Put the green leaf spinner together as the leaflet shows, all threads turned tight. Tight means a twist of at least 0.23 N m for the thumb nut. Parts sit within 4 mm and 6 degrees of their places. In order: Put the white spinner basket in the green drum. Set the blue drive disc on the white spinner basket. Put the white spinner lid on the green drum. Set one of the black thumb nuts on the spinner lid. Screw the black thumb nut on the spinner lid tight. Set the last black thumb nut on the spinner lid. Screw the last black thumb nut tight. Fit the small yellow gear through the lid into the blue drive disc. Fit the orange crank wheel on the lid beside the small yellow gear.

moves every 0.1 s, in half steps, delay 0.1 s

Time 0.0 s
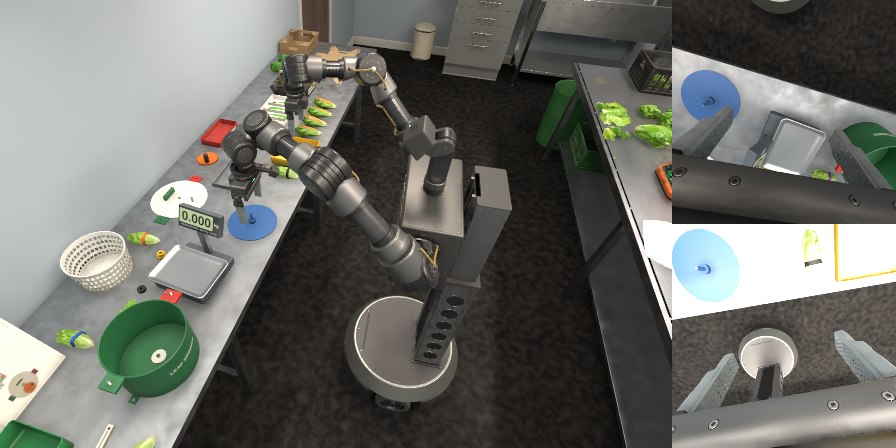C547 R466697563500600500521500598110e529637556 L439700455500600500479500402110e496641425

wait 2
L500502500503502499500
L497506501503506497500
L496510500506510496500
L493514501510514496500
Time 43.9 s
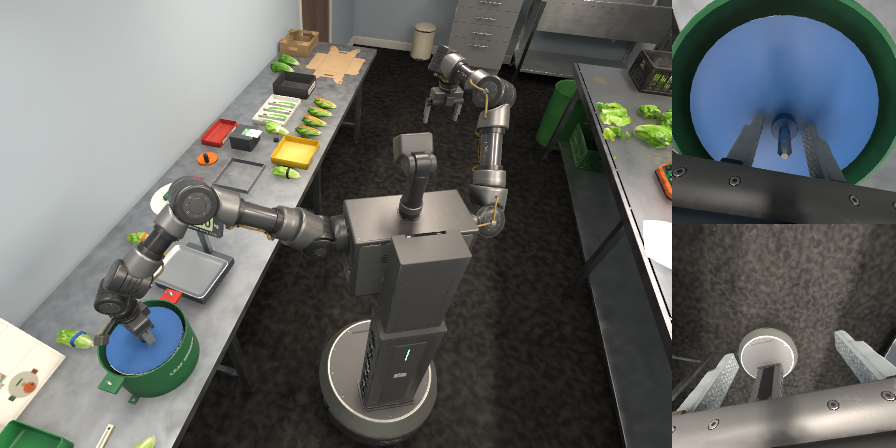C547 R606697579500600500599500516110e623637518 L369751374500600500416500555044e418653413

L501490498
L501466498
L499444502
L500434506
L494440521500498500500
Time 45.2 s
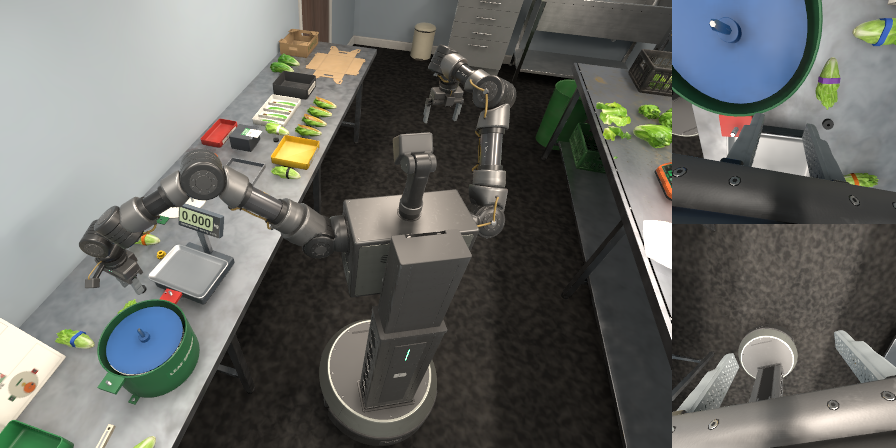C547 R606697579500600500599500516110e623637518 L356731405500600499410500543042e422644427

L458484602502488501500
L457482599500488500500
L459482600500488500500
L460484598502488501500
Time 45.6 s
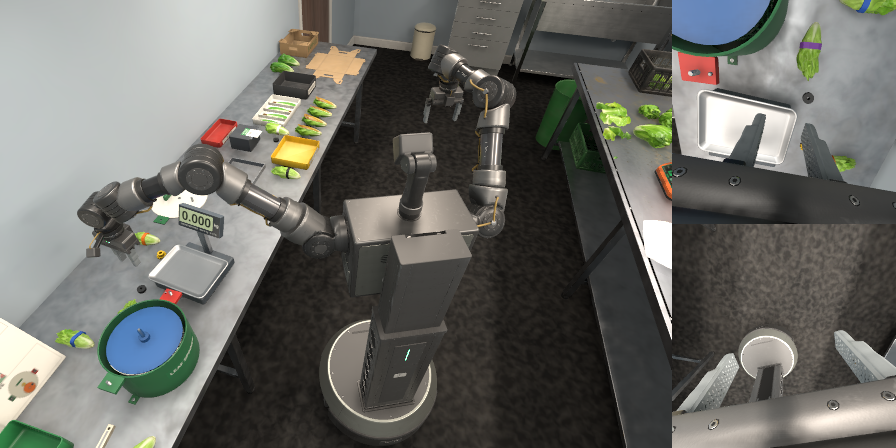C547 R606697579500600500599500516110e623637518 L348728427500600499406500535041e420646435

L458484597502490501500
L459484596500490500500
L462484593500490500500
L467486581502490501500
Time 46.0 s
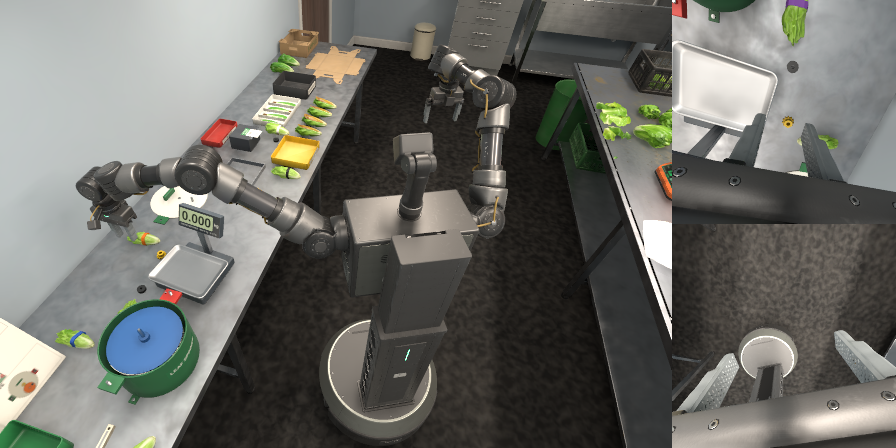C547 R606697579500600500599500516110e623637518 L339724448500600499404501527041e414653442

L475490561502492501500
L485494537
L494496515500498500500
hold
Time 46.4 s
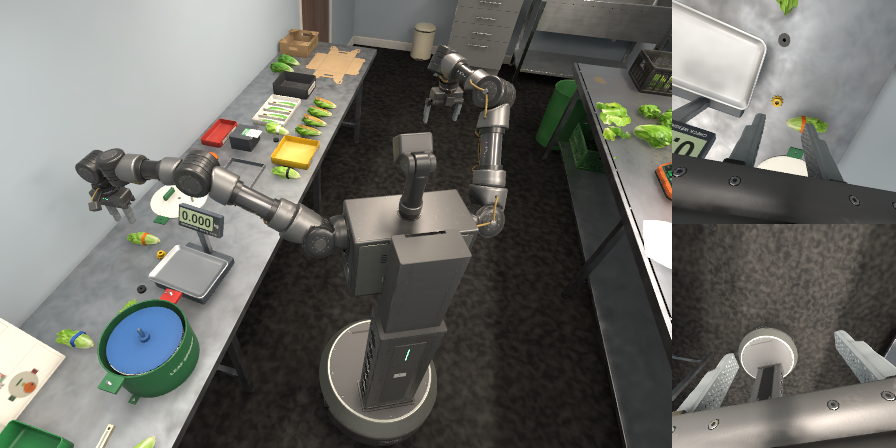C547 R606697579500600500599500516110e623637518 L333722461501600500402501521041e410662448

hold
L500500500
B502500500
B509500498
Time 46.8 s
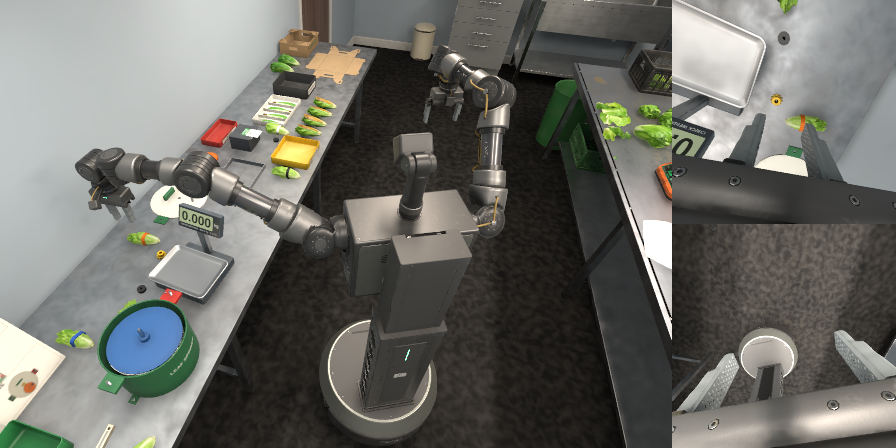C547 R606697579500600500599500516110e623637518 L333722462500600500402501521041e409662448

B520500495
B532500489
B542499482
B551498479
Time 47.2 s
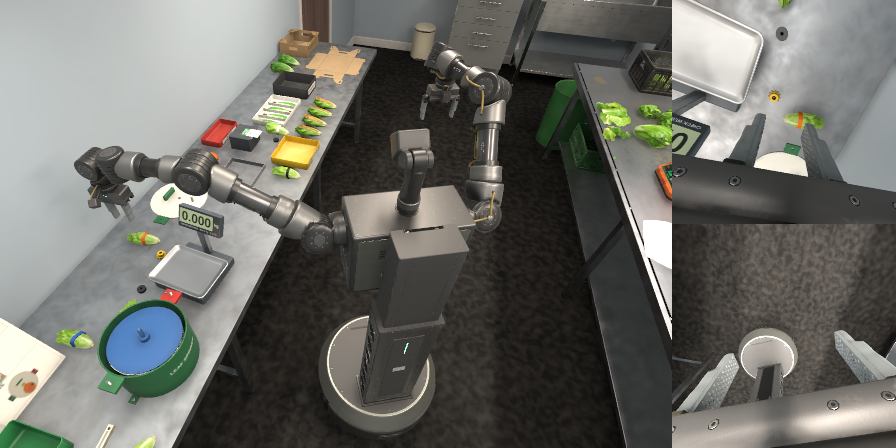C547 R603696586500600501599500517110e621637526 L331722466501600500402500520041e408662455

B558498479
L502498505 B562497481
L500500500 B565497482
B565497484
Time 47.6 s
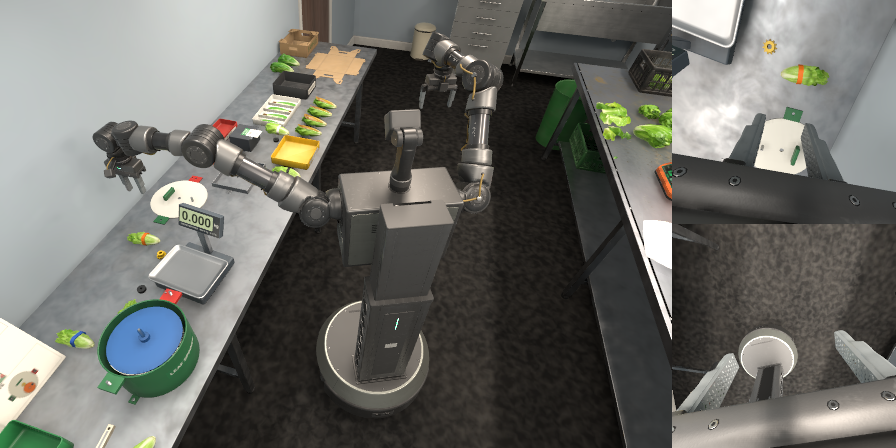C547 R606697609500600500599500512110e621637547 L330722502500600500403501524041e405662486

B562497487
B558497488
B552498491
B543498495
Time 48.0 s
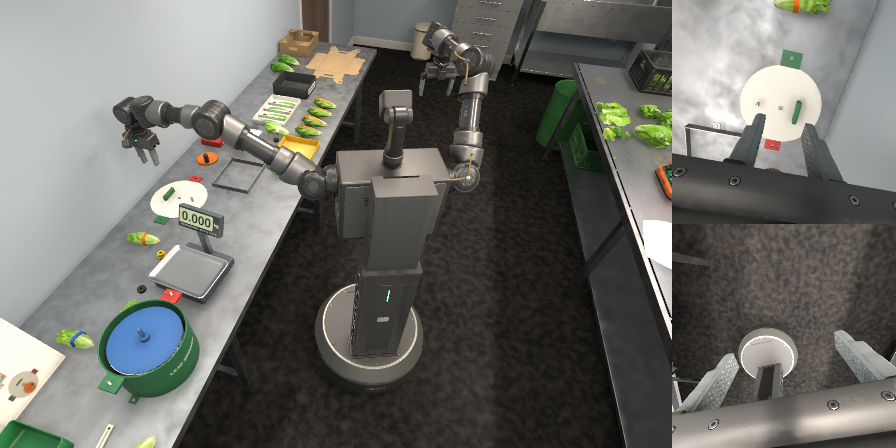C547 R610697634500600500600500508110e622637572 L329722540501600499404501529041e404662520

L500498496502500501500 B534498496
B523498498
L502498494 B511498502
hold
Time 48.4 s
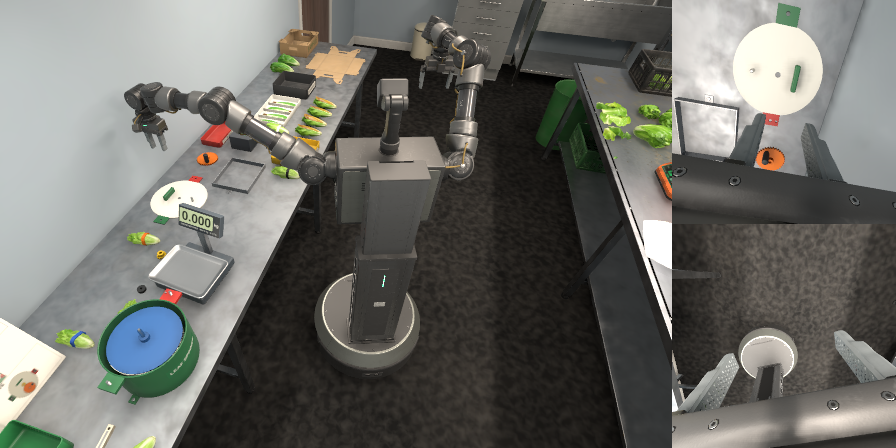C547 R612698649500600500600500506110e623637586 L329722561500600500405500531041e404662538

hold
hold
hold
hold
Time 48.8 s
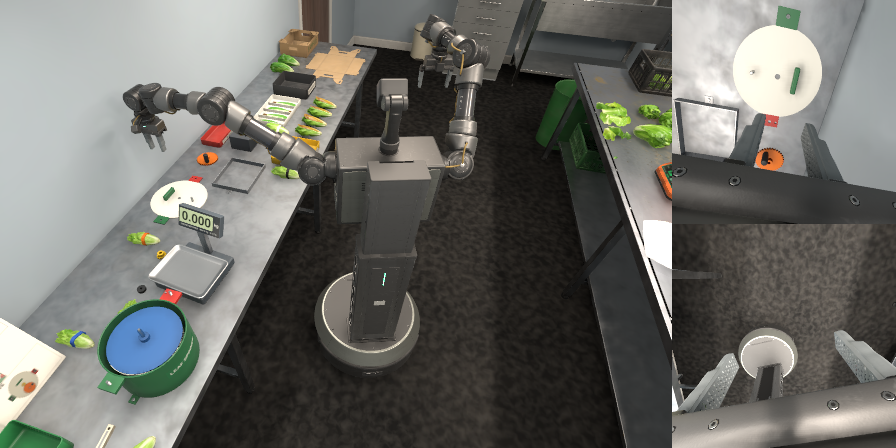C547 R611697648500600500600500506110e622637587 L329722558500600500405500530041e403662538

hold
hold
hold
hold
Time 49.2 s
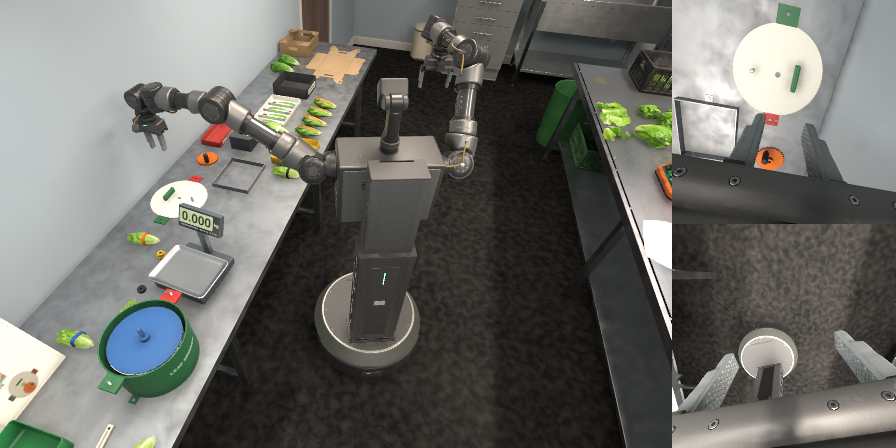C547 R611697649500600500600500506110e622637587 L329722559500600500405500530041e404662538

hold
L521500491 B500500500
L541500480
L547496476
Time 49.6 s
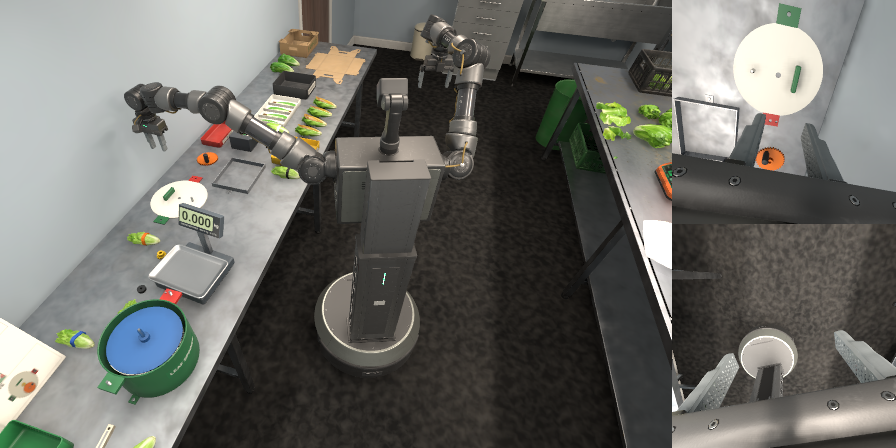C547 R611697649500600500600500506110e622637587 L330722559500600500405500530041e405660538

L539496479500502500500
L522500489
hold
hold
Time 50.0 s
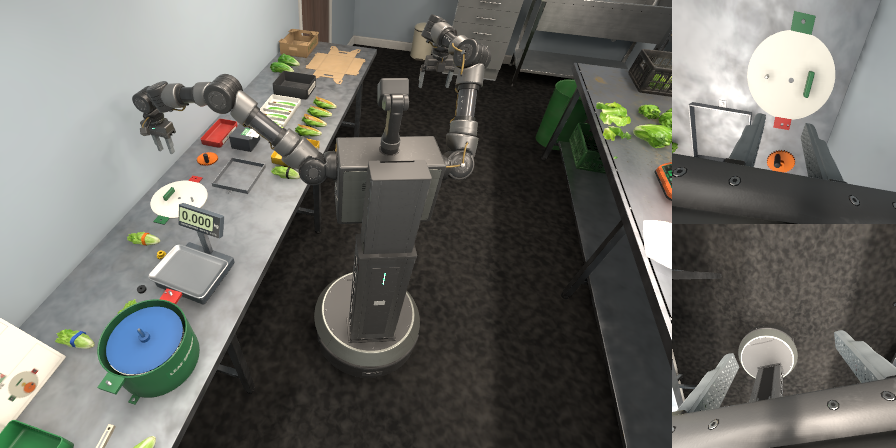C547 R612697649500600500600500506110e622637587 L338722555500600500405500531041e411650536

hold
B501500501
B510500505
B525500512
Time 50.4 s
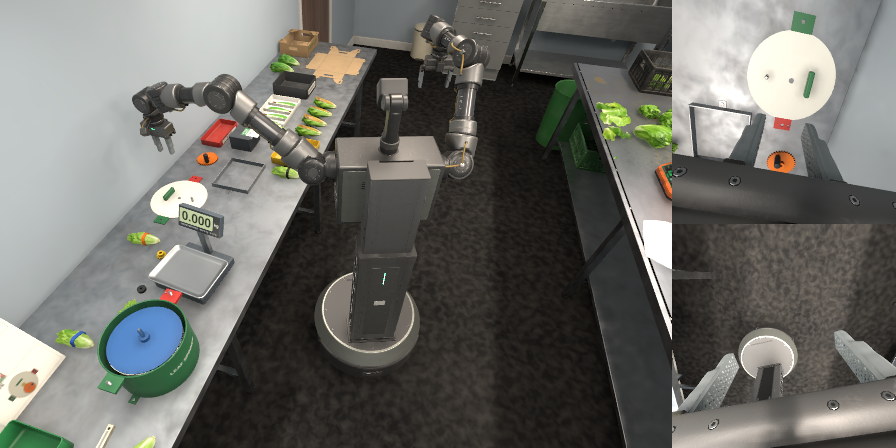C547 R611697649500600500600500506110e622637587 L338722555500600500405500531041e411650536

B537501523
R496508516 L498504510 B540502529
B534501524
B519501515
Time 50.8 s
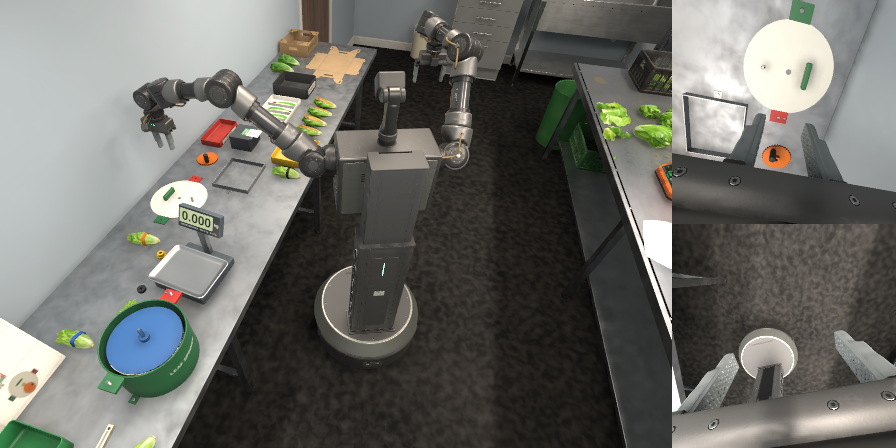C547 R605698666500600500600500510110e618638603 L335722561500600500404500528041e409650545

R506492485 L504494491
hold
R506494490
hold
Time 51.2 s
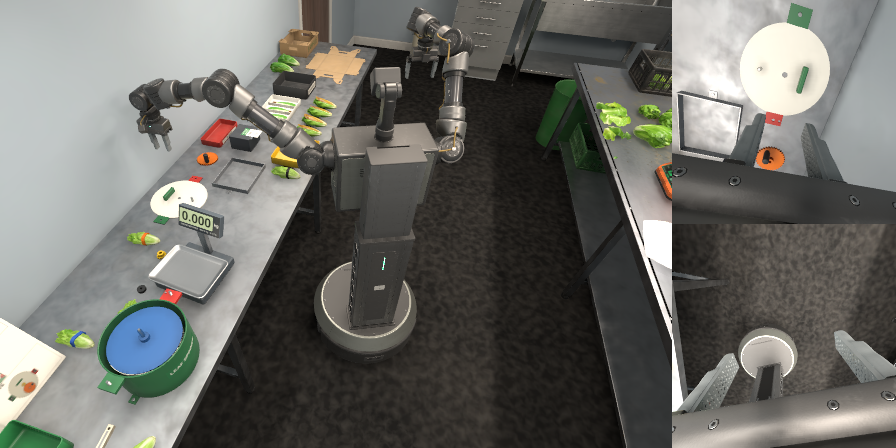C547 R600697671500600500599500513110e615637610 L333722558500600500403500525041e408650545

hold
hold
hold
hold
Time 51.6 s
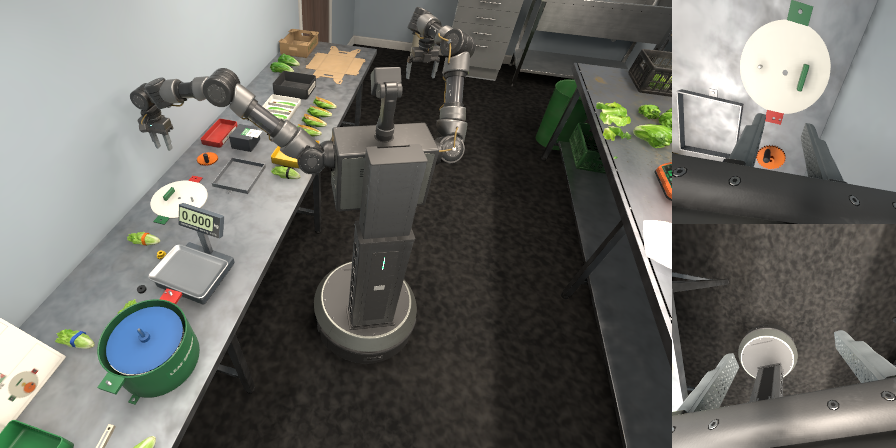C547 R601698672500600500599500512110e616638610 L334722561500600500403500525041e408650546

hold
hold
L486530498 B500500500
L471560492
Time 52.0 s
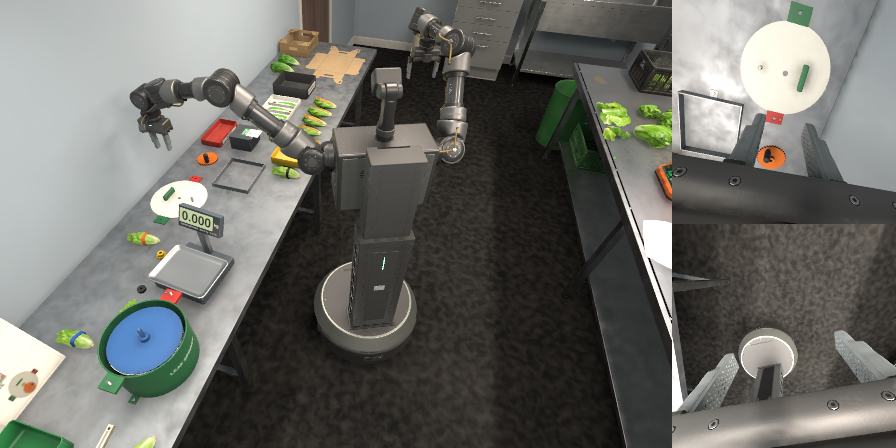C547 R601697671500600500599500512110e616637609 L334722560500600500403500525041e408650546

L459586490
L458598492500502500500
L464604492
L473604493
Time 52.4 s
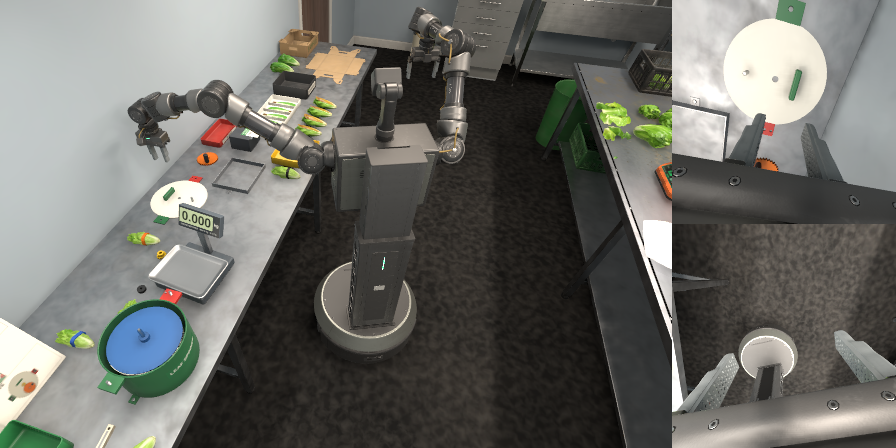C547 R601697671500600500599500512110e616637609 L326738558501600500403501526041e400662546

L483600495
L489596495
L494580498
L498558499
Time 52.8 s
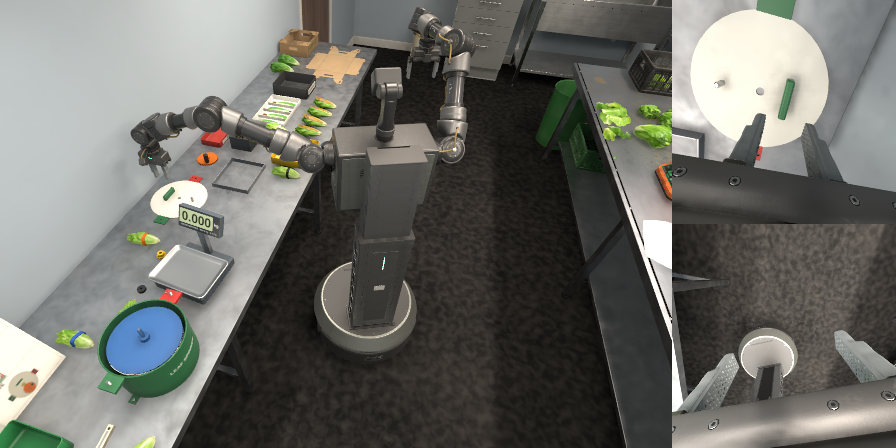C547 R601697671500600500599500512110e616637609 L322760557501600500404501526041e393677546

L500530500
hold
hold
hold
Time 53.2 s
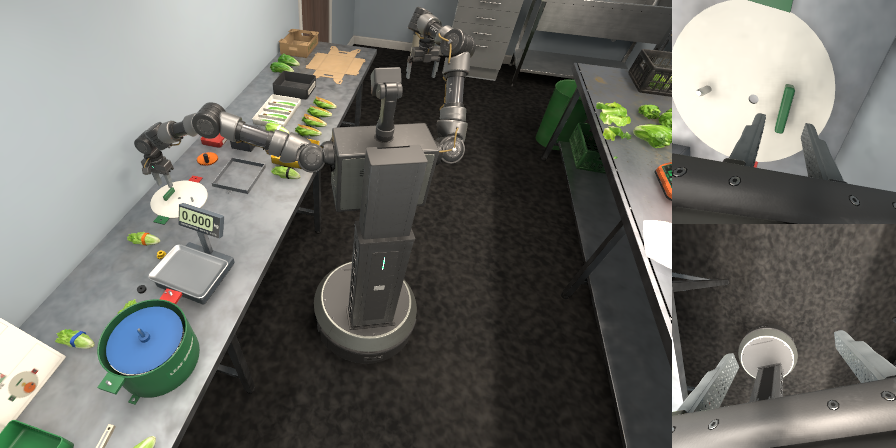C547 R601697671500600500599500512110e616637609 L322768557500600500404501526041e391681546

L500524500500502500500
L499548502
L500554500
L500546500
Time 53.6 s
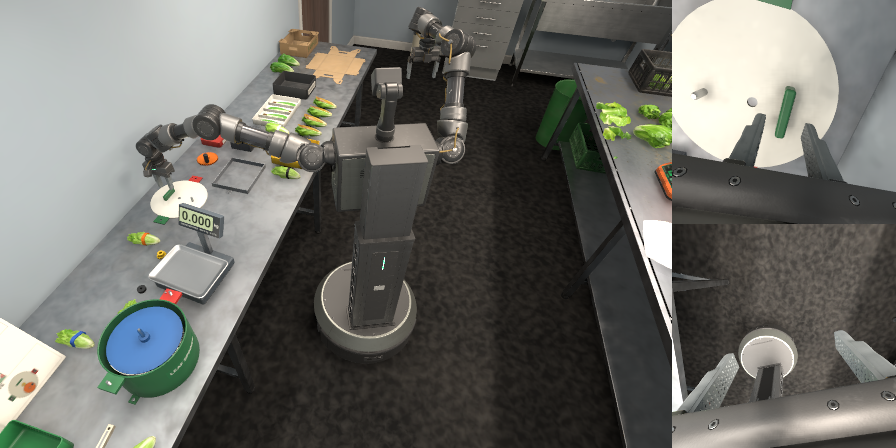C547 R601697671500600500599500512110e616637609 L322773557500600500404501527041e391684547

L502540501
L502534501
L500520500
hold
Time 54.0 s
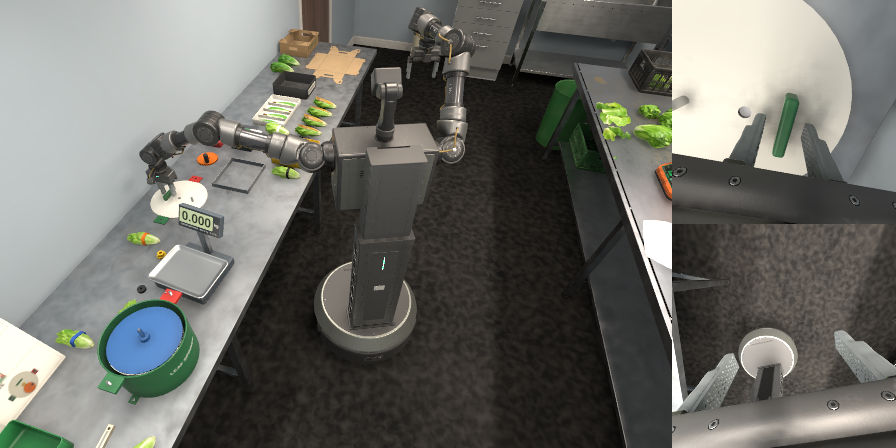C547 R601697671500600500599500512110e616637609 L322782557501600500404501527041e389690547

L500500500
L502498501500500500460
L502498501500500500460
L500498500500500500460
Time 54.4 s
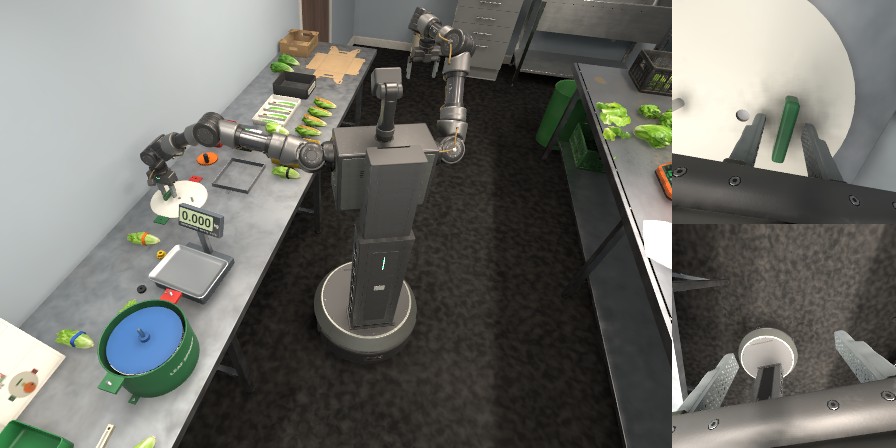C547 R601697671500600500599500512110e616637609 L322783557500600500404501527041e389691547

hold
L500500500500500500473
hold
hold
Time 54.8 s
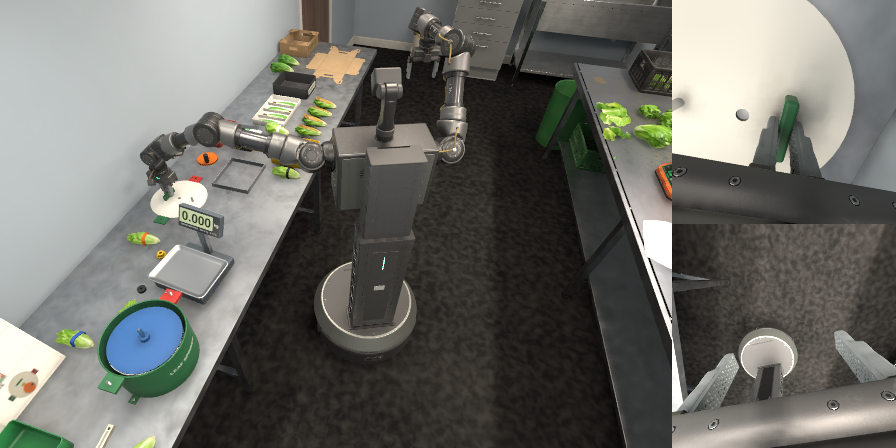C547 R601697671500600500599500512110e616637609 L322783557500600500404500527013e389691547

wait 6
L503502499
hold
hold
hold
L502472501
L502440501500498500500
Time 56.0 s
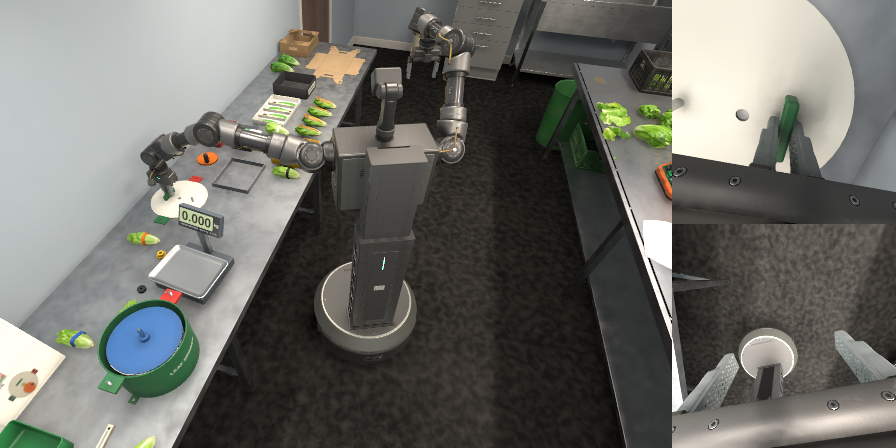C547 R601697671500600500599500512110e616637609 L322783557500600500404500527013e389691547

L501408503500494500500
L502388501500490500500
L503380499498488499500
L503380499498488499500
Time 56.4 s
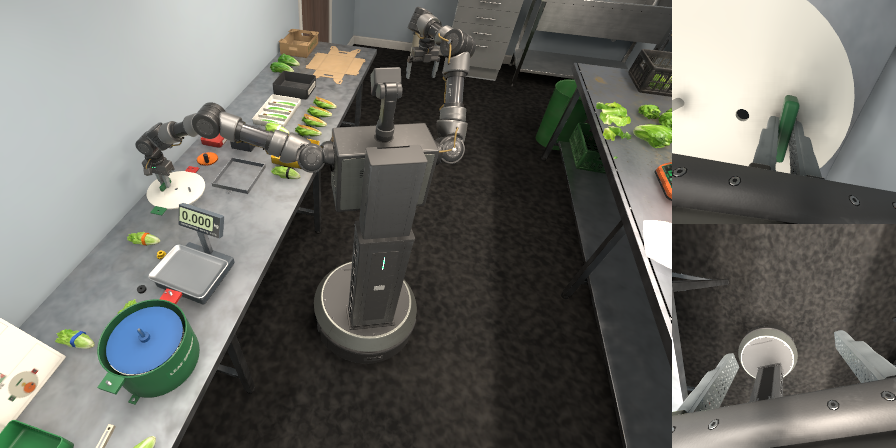C547 R601697671500600500599500512110e616637609 L322766558500600500403500523013e392679546

L501382498500488500500
L502380494500486500500
L510382480500486500500
L518388466500486500500
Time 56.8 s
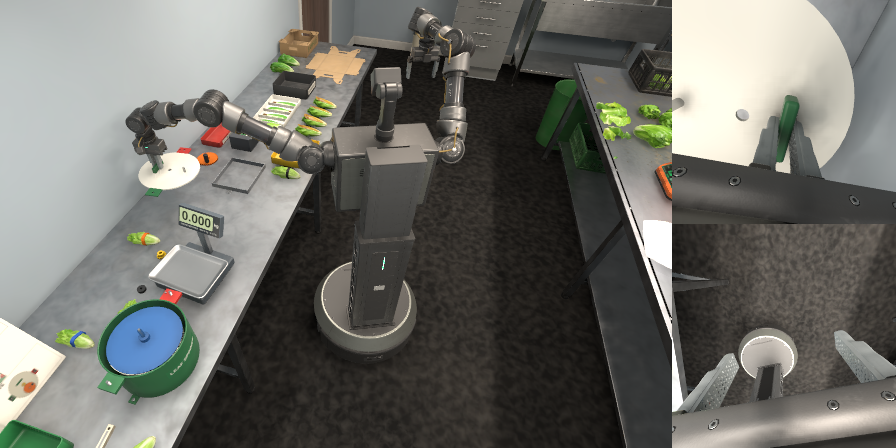C547 R601697671500600500599500512110e616637609 L322741557500600500401500514013e397667545

L527400444500484500500
L535420424499482497500
L542444407499484497500
L544464397498484499500
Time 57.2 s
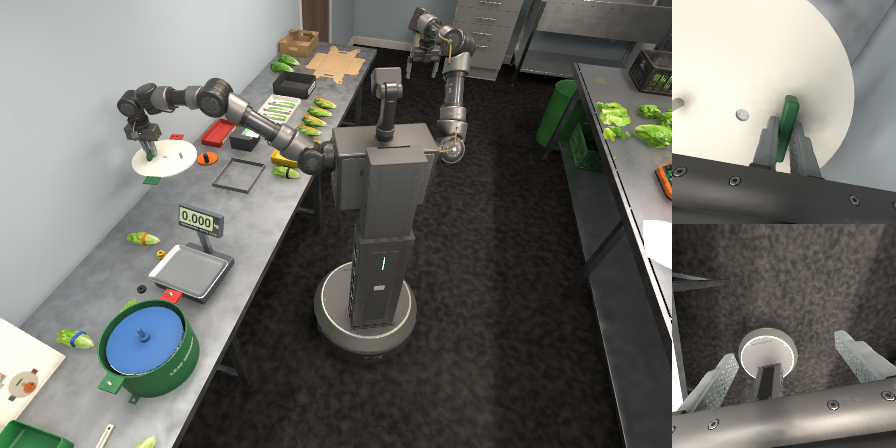C547 R601697671500600500599500512110e616637609 L327721546500600500400500502013e404654539

L548482392500486500500
L549494390500486500500e540458449
L550498389498488499500
L551498391499488497500
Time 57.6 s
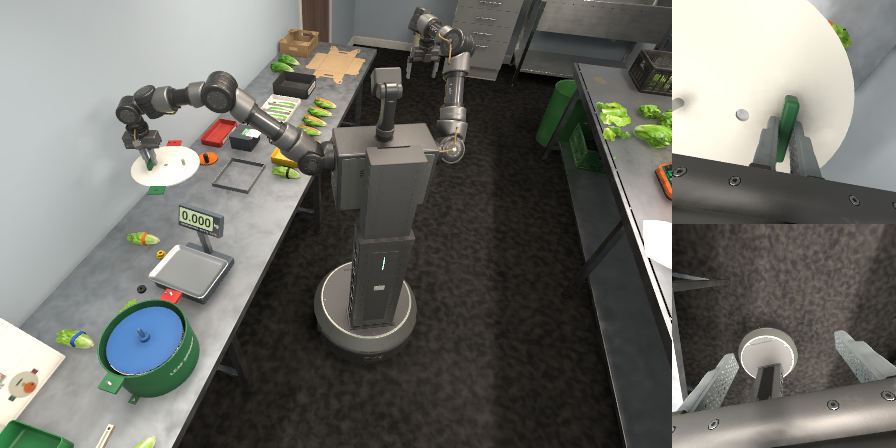C547 R601697671500600500599500512110e616638609 L336716524499600500400499491013e413644527

L549498395501488498500
L549500390500486500500
L549498390498488499500
L548496392498488499500
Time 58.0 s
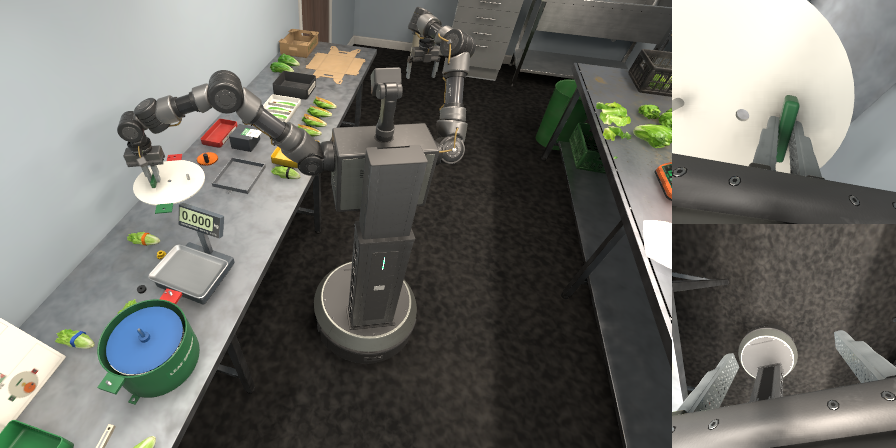C547 R601697671500600500599500512110e615638609 L347716500499600501402499482013e420638517

L547498394499488497500
L548498392501488498500
L547498396500488500500
L543498405498488499500e512502466
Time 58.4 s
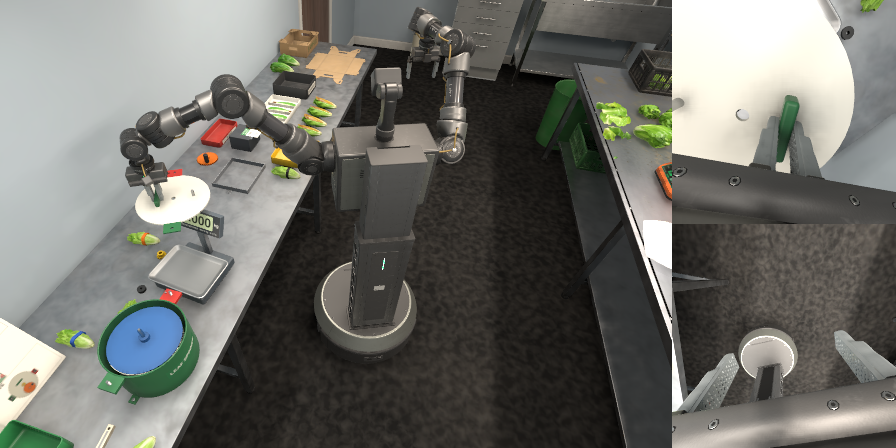C547 R601697671500600500599500512110e615638609 L357716477500600500404500474013e425637506

L534496427498490499500e504504480
L522496451
L512498477500498500500
hold
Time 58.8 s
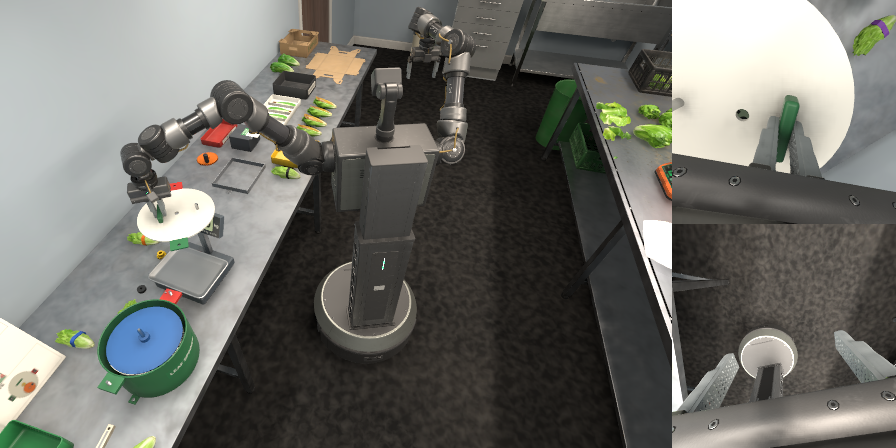C547 R601697671500600500599500512110e616638609 L364716461499600500406499467013e427638500

hold
hold
hold
L500498500501500498500
B493500502
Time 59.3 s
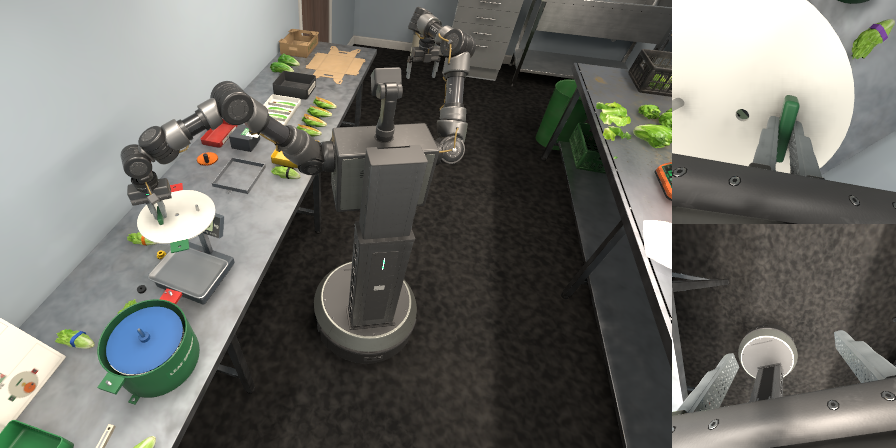C547 R601697671500600500599500512110e616638609 L364716460499600500406499467013e428638500

B481500506
L502498494 B468500510
B458499514
B449499517
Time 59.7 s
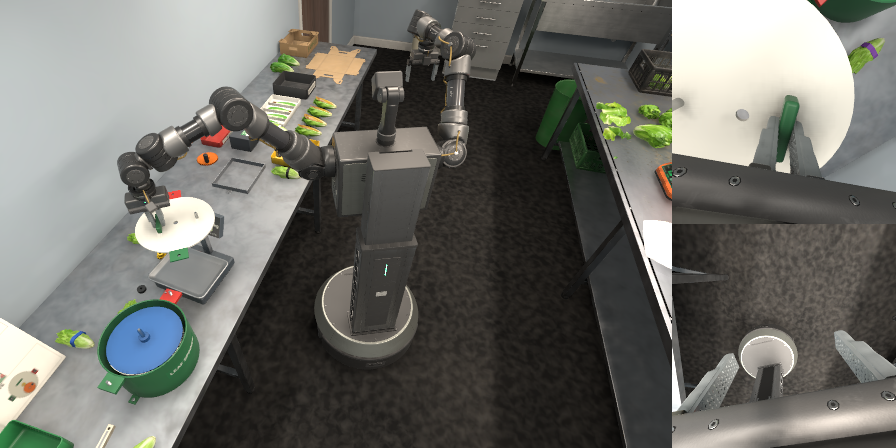C547 R599698663500600499599500514110e615638603 L367716447500600500406500465013e429638490

B443499517
B439499518
B438499519
B440499519
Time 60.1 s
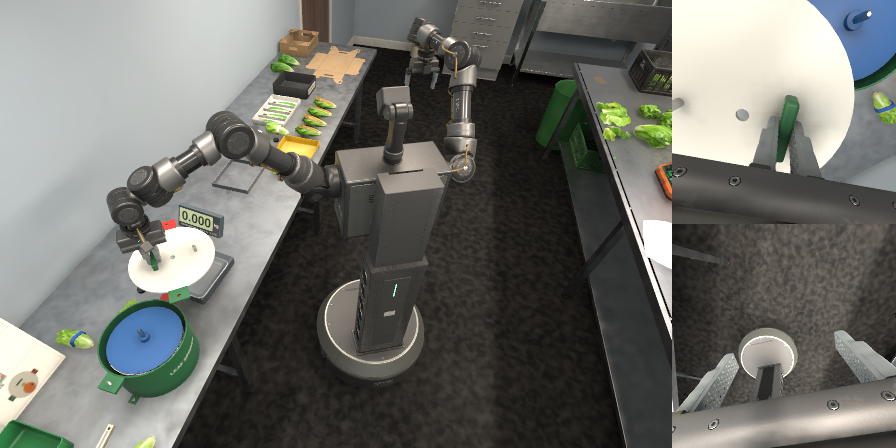C547 R595697640500600500598500520110e614638583 L375716411500600500409500460013e434638459

B445499517
B454499515
B464500511
B477500506
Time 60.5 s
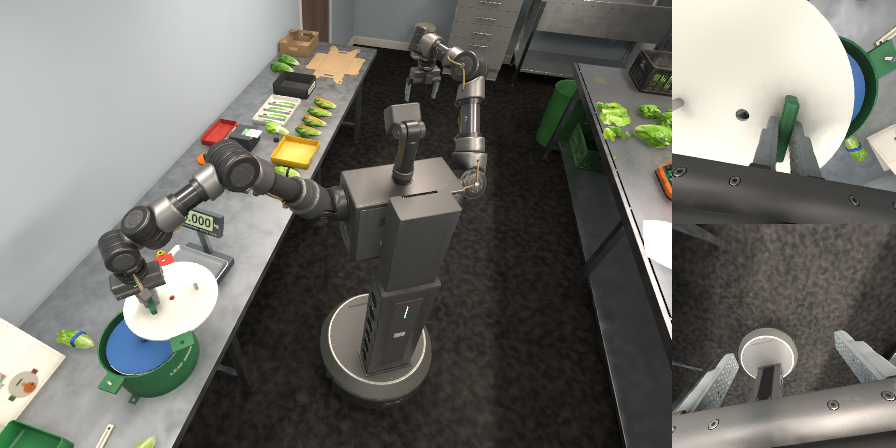C547 R592697619500600500597500525110e614637562 L385716379500600501411500455013e441638429

B489500503
hold
hold
hold
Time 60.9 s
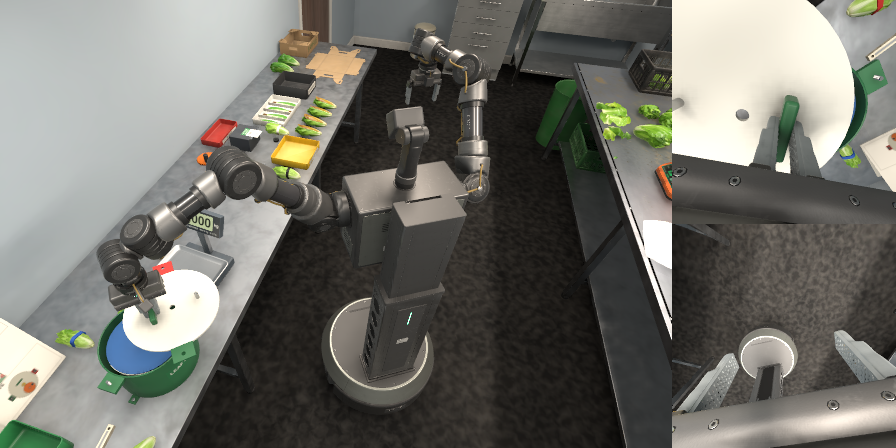C547 R592697616500600500597500526110e615638556 L386716374500600500411500454013e443638422

hold
hold
hold
hold
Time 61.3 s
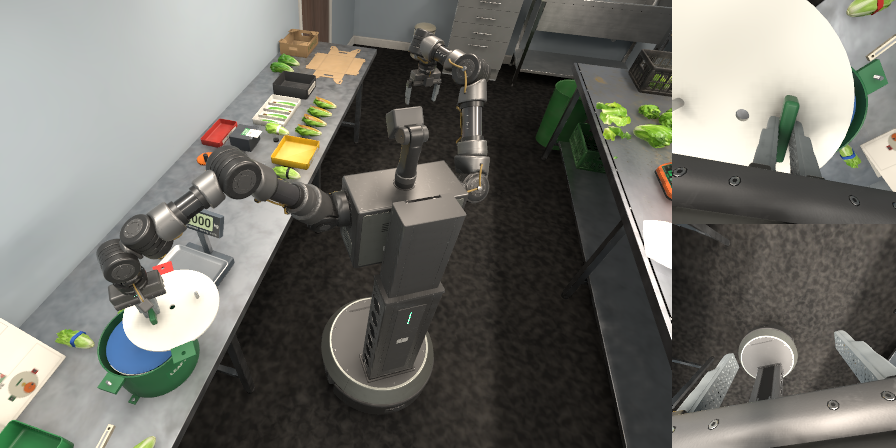C547 R592697615500600500597500526110e615638557 L386716374500600500411500454013e443638422

L469502507500520500500
L436508509500540500500
L416524511501554498500
L409542511501560498500
